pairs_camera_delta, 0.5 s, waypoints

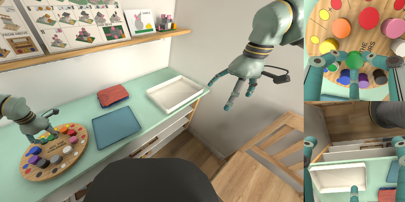R 302 -28 416, 0 72 69, -100 1 -1, 142, tips 0 -82 147, 71 41 147, -71 41 147. L -529 187 553, 0 72 69, 100 6 -6, 31, tips 0 24 146, 20 -11 146, -20 -12 146. Base. Camera 1382, 0 -72 -69

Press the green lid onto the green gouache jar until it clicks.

R: position x=+0 y=+0 z=+0 | L: position x=-71 y=+1 z=-1 rotation rx=-0.1 ry=+1.0 rz=+1.5 grip=-15 thumb thumb_x=+0 thumb_y=-15 thumb_z=-6 index index_x=-19 index_y=+10 index_z=-10 middle middle_x=+18 middle_y=+12 middle_z=-10 | base forward=+0 left=+0 turn_left=+0.0
